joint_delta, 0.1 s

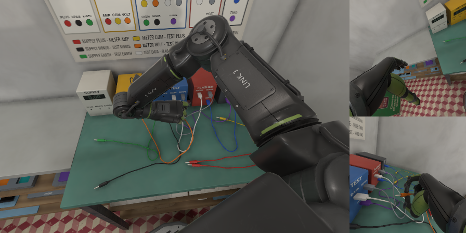R joints 100 13 -132 88 -83 114 18, 434 -257 107, 9 -52 -85, -56 -73 39, 0, tips 16 35 107, 26 53 107, 6 45 62, -10 43 56, -22 42 51. L joints 112 96 -87 142 81 -81 46, 332 328 258, 0 0 -100, -100 0 0, 96, tips 15 12 123, 21 -106 124, 4 -106 125, -13 -107 122, -28 -104 102. Torso joints 460. Base. Head -29 50. Camera 90 -35 575, 57 -32 -76, -49 -87 0

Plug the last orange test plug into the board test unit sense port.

R469387450337493508365501t504512493i495491494m500500501r500500500l500500500 L500499500501500500502500 B500500500
